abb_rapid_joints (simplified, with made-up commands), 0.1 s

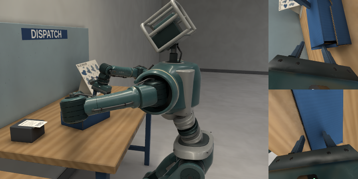R joints 82 32 -76 105 -106 94 -11, 481 -94 112, 23 5 -97, 96 -16 22, 60. L joints 82 49 -95 113 -137 25 -49, 537 57 121, 60 -65 -46, -27 37 -89, 61. Torso joints 317. Base. Camera -193 1101 515, 34 -91 -23, -93 -35 2
T_ROB_R: MoveAbsJ [81.5,32.2,-75.7,104.9,-106.1,93.9,-11.2], v10, fine, tool0;
T_ROB_R: g_MoveTo 60.1;
T_ROB_L: MoveAbsJ [82.3,49.2,-95.2,112.5,-137.0,24.9,-49.3], v10, fine, tool0;
T_ROB_L: g_MoveTo 61.1;
Set_torso [317.5];
Set_base [0.0,0.0,0.0];

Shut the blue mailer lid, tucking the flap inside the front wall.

T_ROB_R: MoveAbsJ [80.0,30.2,-74.3,96.3,-96.8,96.1,-16.2], v400, fine, tool0;
T_ROB_R: g_MoveTo 59.8;
T_ROB_L: MoveAbsJ [84.5,50.6,-96.2,112.5,-132.9,24.4,-50.7], v100, fine, tool0;
T_ROB_L: g_MoveTo 62.5;
